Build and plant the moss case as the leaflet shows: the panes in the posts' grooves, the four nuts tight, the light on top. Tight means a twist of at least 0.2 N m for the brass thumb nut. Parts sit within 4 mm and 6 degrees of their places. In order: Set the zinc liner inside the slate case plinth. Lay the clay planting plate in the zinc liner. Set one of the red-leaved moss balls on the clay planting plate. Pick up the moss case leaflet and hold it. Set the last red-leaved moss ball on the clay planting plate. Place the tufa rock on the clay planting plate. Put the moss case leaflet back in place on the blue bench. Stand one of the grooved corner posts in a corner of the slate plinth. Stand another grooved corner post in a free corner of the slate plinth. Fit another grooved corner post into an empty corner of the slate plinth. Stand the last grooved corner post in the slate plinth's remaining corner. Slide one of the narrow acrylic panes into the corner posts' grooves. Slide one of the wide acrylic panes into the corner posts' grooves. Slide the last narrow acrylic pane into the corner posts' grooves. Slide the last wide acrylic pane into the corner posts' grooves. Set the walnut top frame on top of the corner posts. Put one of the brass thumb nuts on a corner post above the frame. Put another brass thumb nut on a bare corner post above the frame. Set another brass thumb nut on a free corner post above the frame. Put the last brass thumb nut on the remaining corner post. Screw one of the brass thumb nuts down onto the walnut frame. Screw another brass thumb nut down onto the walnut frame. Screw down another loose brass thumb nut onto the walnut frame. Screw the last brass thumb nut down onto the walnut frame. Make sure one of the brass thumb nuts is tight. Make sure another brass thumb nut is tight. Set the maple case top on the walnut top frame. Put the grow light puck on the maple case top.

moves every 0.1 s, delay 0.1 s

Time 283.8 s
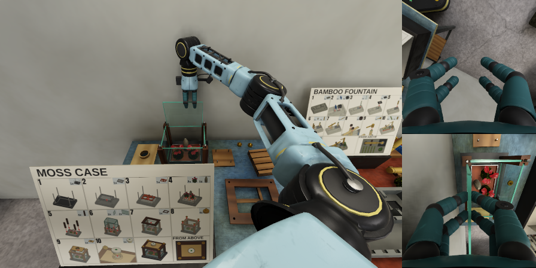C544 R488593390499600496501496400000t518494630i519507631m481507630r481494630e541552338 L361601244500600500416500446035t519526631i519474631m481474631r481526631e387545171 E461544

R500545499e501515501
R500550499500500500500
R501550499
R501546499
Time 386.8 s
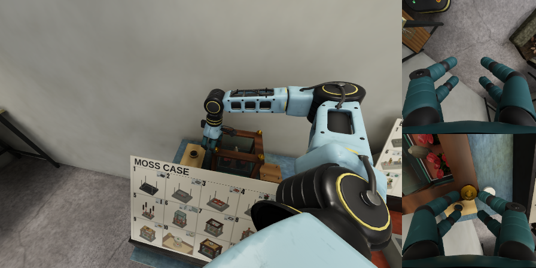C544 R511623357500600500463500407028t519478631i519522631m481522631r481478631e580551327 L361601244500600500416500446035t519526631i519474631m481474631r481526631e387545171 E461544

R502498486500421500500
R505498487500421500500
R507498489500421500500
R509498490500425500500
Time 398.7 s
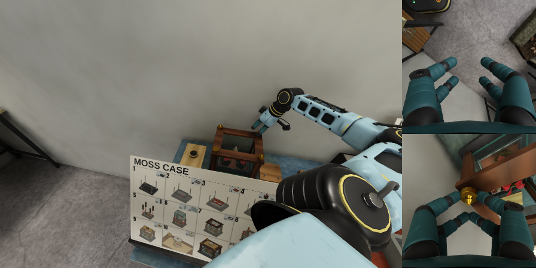C544 R568623383477594525427500432020t519481629i519518630m481506625r481494625e604563297 L361601244500600500416500446035t519526631i519474631m481474631r481526631e386544172 E461544

R507498501501566501500t500520491i500468482m500482489r500518489e498498505
R508498500501566501500e495496512
R508498498500567501500t500523490i500465479m500479487r500521487e492494518
R507498497500567500500e489493523
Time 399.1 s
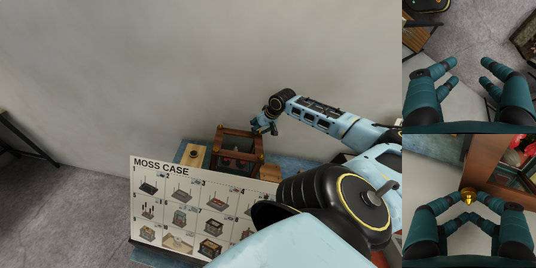C544 R570623384500594534400500499019t519482629i519518630m481505625r481495625e604563297 L361601244500600500416500446035t519526631i519474631m481474631r481526631e386544171 E461544

R507498496500567500500
R506498494501567500500
R505498494501567500500
R504498493501566500500
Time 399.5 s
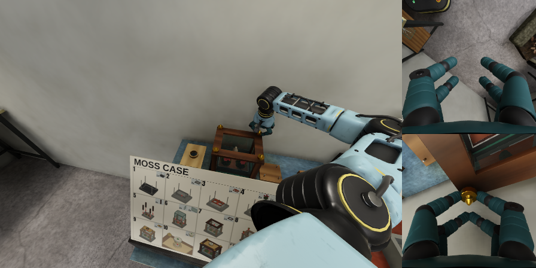C544 R573623383523594525426500567019t519483629i519518630m481505625r481495626e601561305 L361601244500600500416500446035t519526631i519474631m481474631r481526631e386545171 E461544

R503498492500566500500
R502498492500566500500
R500498492500563500500
R500498494501546500500
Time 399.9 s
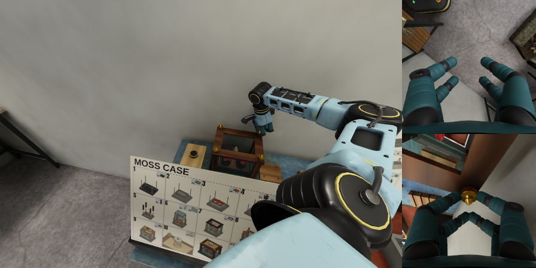C544 R575623381534594503491500600019t519482629i519517630m481505625r481495626e594557314 L361601244500600500416500446035t519526631i519474631m481474631r481526631e386545171 E461544

R500498496501526500500
hold
hold
hold
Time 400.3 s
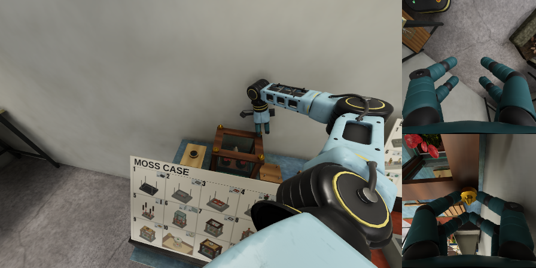C544 R574623379533594490530500595019t519482629i519517630m481505625r481495626e591556318 L361601244500600500416500446035t519526631i519474631m481474631r481526631e386545171 E461544

R500498499
R500498499501497500500t500512496i500481492m500489494r500511494
R501498499501491500500t501500500i500500499m500499500r500499500
R501498501502477500500t500498500i500502500m500502500r500498500
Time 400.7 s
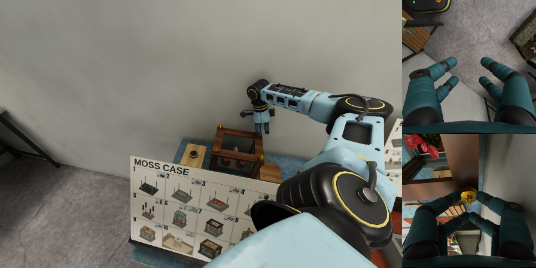C544 R574623379533594491529499596020t519482630i519518630m481506626r481495626e591556318 L361601244500600500416500446035t519526631i519474631m481474631r481526631e386545171 E461544

R501498503503457499500
R500499505503441498500e520511474
R498499505502433497500e522514471
R496499505502430496500
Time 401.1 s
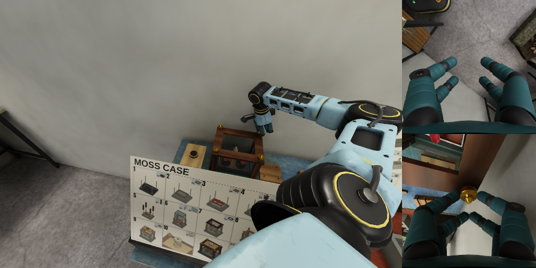C544 R575623381534593509482497598024t519479630i519520630m481508626r481493626e595557313 L361601244500600500416500446035t519526631i519474631m481474631r481526631e386545171 E461544

R495499505501430496500
R494499504501429496500t500501500
R494499503500430495500t500502500e516508469
R494499502500430495500e513508472
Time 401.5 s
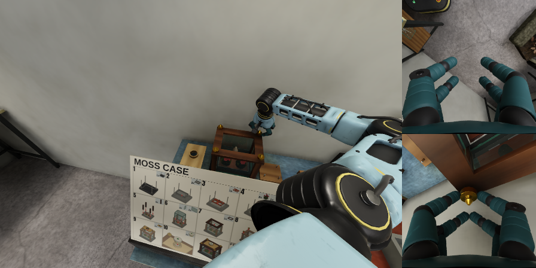C544 R573623384520592533418498557024t519480630i519520630m481508626r481493626e602561303 L361601244500600500416500446035t519526631i519474631m481474631r481526631e386545171 E461544

R493499501500430496500e509507478
R493499500499430496500t500502500e506506484
R493499498499430496500t500502499
R493499497499429497500
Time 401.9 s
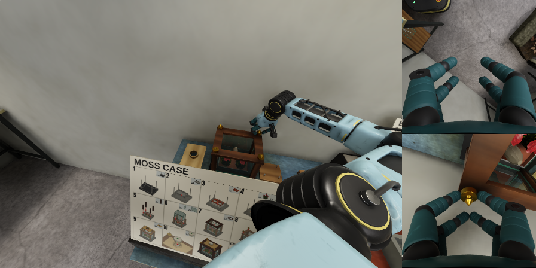C544 R570623384495592538402502482024t519481630i519520630m481508626r481493626e605563295 L361601244500600500416500446035t519526631i519474631m481474631r481526631e386544172 E461544

R494500495498429497500t500503499
R495499495497428498500e492499518
R496499494496427499500
R496499494496438500500i500498499
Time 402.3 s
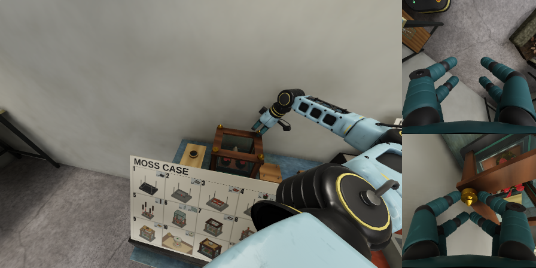C544 R567623383473594522444503417023t520481629i519521630m481508626r481493626e604563297 L361601244500600500416500446035t519526631i519474631m481474631r481526631e386544172 E461544

R497498495498460501500t499502499
hold
R499498497500493500500
Rt500502500i500497500
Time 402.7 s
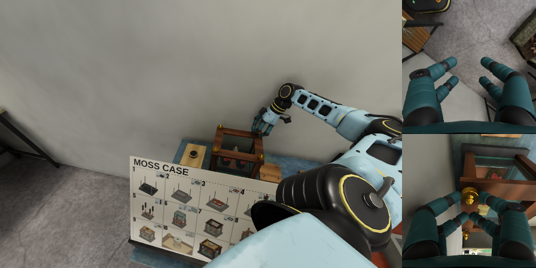C544 R566623381466594506485500401023t519482629i519521630m481508626r481493626e601561303 L361601244500600500416500446035t519526631i519474631m481474631r481526631e386544171 E461544

hold
hold
R500499499500502500500t499498501i500502501m500505505r500494505
R499500499500505500500t500506499i500488497m500497501r500503501
R500500499500508500500t500516494i500474489m500483493r500517492
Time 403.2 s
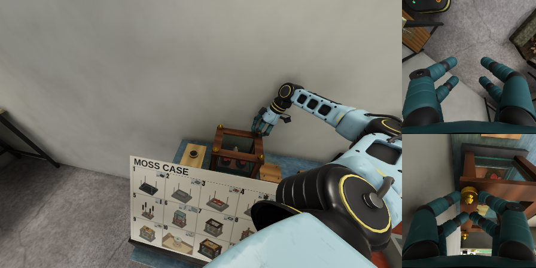C544 R566623381466594505486500401024t519481630i519521630m481509627r481492627e601561304 L361601244500600500416500446035t519526631i519474631m481474631r481526631e386544171 E461544

R500500500500513500500t500524489i500464480m500472482r500529481
R501499501500521500500r500524483
R501499502500530500500t500524489i500465480m500475483r500525483
R502499503500543500500e507505485
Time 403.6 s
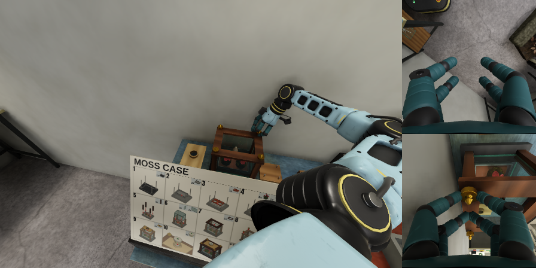C544 R566623382467594509473500404019t519483629i519518630m481505627r481495627e602562302 L361601244500600500416500446035t519526631i519474631m481474631r481526631e386544171 E461544

R503499504500554500500
R505499503501562500500
R506499503501565501500
R507499502501566501500e502499496
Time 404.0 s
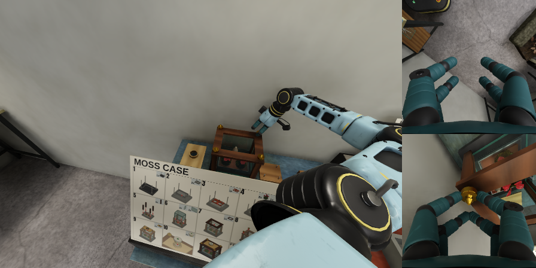C544 R568623384477594525427500431019t519483629i519518630m481505627r481495627e604563298 L361601244500600500416500446035t519526631i519474631m481474631r481526631e386544171 E461544

R507499501501566501500e498498505
R507499500501567501500e495499511
R507499498501567501500
R507499497501567501500
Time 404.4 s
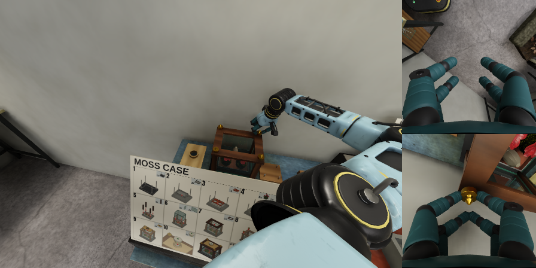C544 R570623385500594534400500498019t519483629i519518630m481505627r481495627e604562298 L361601244500600500416500446035t519526631i519474631m481474631r481526631e386544171 E461544

R507499496501567500500
R506499495500567500500
R505499494500567500500
R504499493500567500500
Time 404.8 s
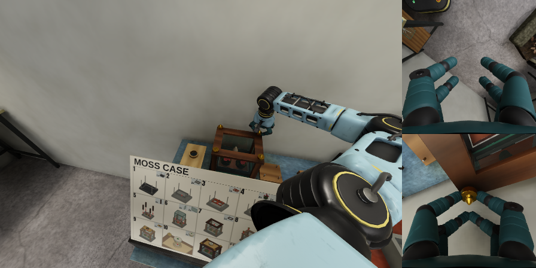C544 R573623384523594525426500567019t519483629i519518630m481505627r481495627e601559305 L361601244500600500416500446035t519526631i519474631m481474631r481526631e386545172 E461544

R503499492501567500500
R502499492501567500500
R500499492501563500500
R500499494500546500500
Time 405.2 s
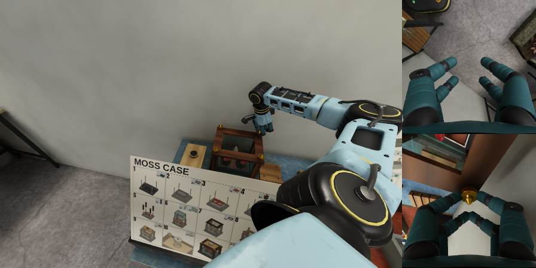C544 R574623381534594503491500600019t519483629i519518630m481505627r481495627e594557314 L361601244500600500416500446035t519526631i519474631m481474631r481526631e386545171 E461544

hold
R500499498500510500500
hold
hold
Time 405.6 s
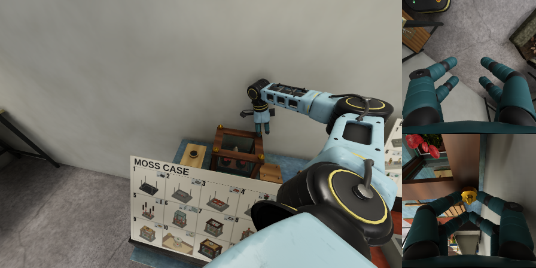C544 R574623379533594490530500595019t519483629i519518630m481505627r481495627e591556318 L361601244500600500416500446035t519526631i519474631m481474631r481526631e386545171 E461544

hold
R501499500501494500500t500512496i500480492m500487493r500514493
R501499500502485499500t500501500i500501500m500499500r500499500
R501499502503466499500t500498500i500502500m500502500r500498500
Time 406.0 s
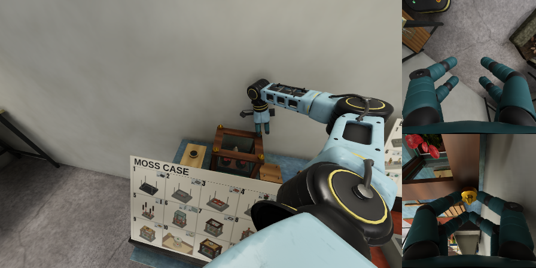C544 R574623379533594491528499596020t519483630i519518630m481505627r481495627e591556318 L361601244500600500416500446035t519526631i519474631m481474631r481526631e386545171 E461544

R501499504503449498500t500497500i500504500m500504500r500497500e517507479
R500499506503436497500e521510473
R498499506502431496500t500498500e522512470
R496499505501430496500i500499500r500499500e522511467
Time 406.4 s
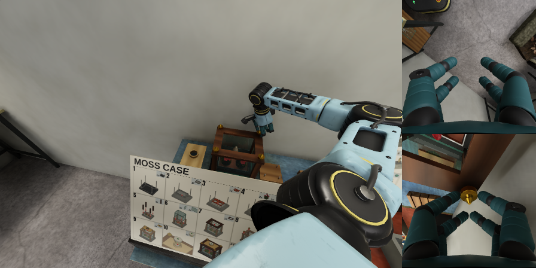C544 R575623381534593513473496596027t519479630i519522630m481509627r481492627e596557312 L361601244500600500416500446035t519526631i519474631m481474631r481526631e386545171 E461544

R495499504500430496500m500502500r500498500e519510468
R493499504500430496500i500499500m500509502r500491502e517508469
R493499503500430496500t500500501i500501501m500510503r500489503e514506472
R493499501500430496500e512505474
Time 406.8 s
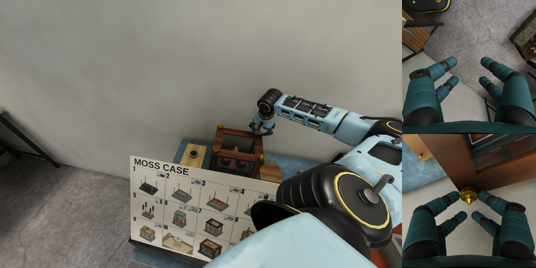C544 R572623384518592535413499549027t519478630i519521631m481514628r481487628e602561302 L361601244500600500416500446035t519526631i519474631m481474631r481526631e386544172 E461544

R493499500500430496500i500501500e508504481
R493499498499430496500m500503501r500497501e505502488
R493500497499429496500t500499500m500503501r500497501e501502497
R494500496498429497500e498502504
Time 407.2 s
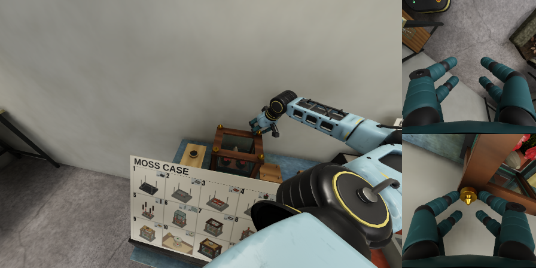C544 R569623384492592537404503473028t519478631i519522631m481520630r481480631e605562295 L361601244500600500416500446035t519526631i519474631m481474631r481526631e386544172 E461544

R494499495498428498500
R496499494497427499500m500501500
R497499493496430500500m500501500r500499500
R498499495497449500500
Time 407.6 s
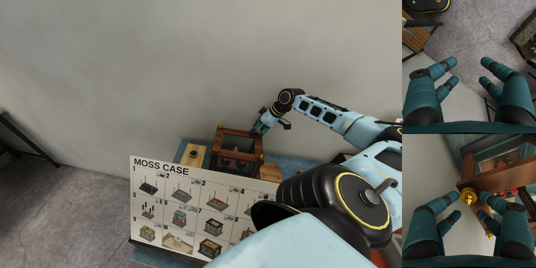C544 R567623382471594518453502412029t519477631i519522631m481522631r481478631e604562298 L361601244500600500416500446035t519526631i519474631m481474631r481526631e386544172 E461544

R499498497499471500500
R500498498500488500500
hold
R500499498
